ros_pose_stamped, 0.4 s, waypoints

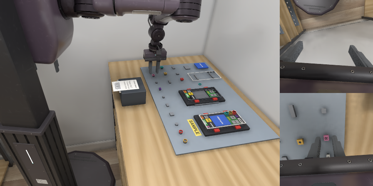R 343 -443 43, -1 0 -100, -28 96 0, 26. L 281 122 51, 0 0 -100, 0 100 0, 110. Base. Camera -590 -437 588, 80 6 -60, 9 -100 2
right_pose: {position: {x: 0.3426, y: -0.4426, z: 0.0435}, orientation: {x: 0.143, y: -0.990, z: 0.002, w: 0.004}}
right_gripper: {position: 0.0263}
left_pose: {position: {x: 0.2814, y: 0.1217, z: 0.0508}, orientation: {x: 0.000, y: -1.000, z: -0.001, w: 0.001}}
left_gripper: {position: 0.1100}
base: {forward: 0.0000, left: 0.0000, turn_left: 0.000}

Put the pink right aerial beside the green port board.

right_pose: {position: {x: 0.3437, y: -0.4427, z: 0.0298}, orientation: {x: 0.143, y: -0.990, z: 0.002, w: 0.002}}
left_pose: {position: {x: 0.2815, y: 0.1218, z: 0.0507}, orientation: {x: 0.000, y: -1.000, z: 0.000, w: 0.001}}
base: {forward: 0.0001, left: 0.0000, turn_left: 0.001}
